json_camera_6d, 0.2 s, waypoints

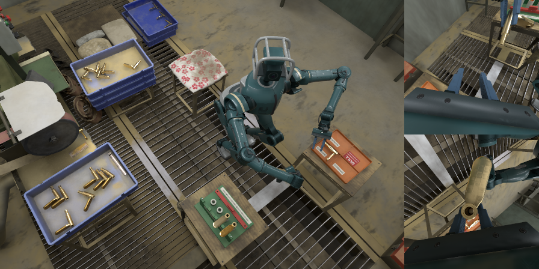R 536 228 1683, 13 -12 98, -43 -90 -6, 27. L 729 87 1735, -20 96 21, -84 -28 46, 37. Base. Camera 2259, 2 -48 -88
{"right": {"position": [0.536, 0.228, 1.683], "rotation": [-0.895, 0.413, 0.171, -0.427, -0.903, -0.056], "gripper": 0.027}, "left": {"position": [0.729, 0.087, 1.735], "rotation": [-0.497, 0.091, -0.863, -0.844, -0.278, 0.458], "gripper": 0.037}, "base": [0.000, 0.000, 0.000]}

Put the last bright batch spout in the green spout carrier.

{"right": {"position": [0.486, 0.244, 1.667], "rotation": [-0.869, 0.493, 0.040, -0.493, -0.870, 0.013], "gripper": 0.000}, "left": {"position": [0.754, 0.080, 1.755], "rotation": [-0.388, 0.179, -0.904, -0.914, -0.200, 0.353], "gripper": 0.037}, "base": [0.000, 0.000, 0.000]}
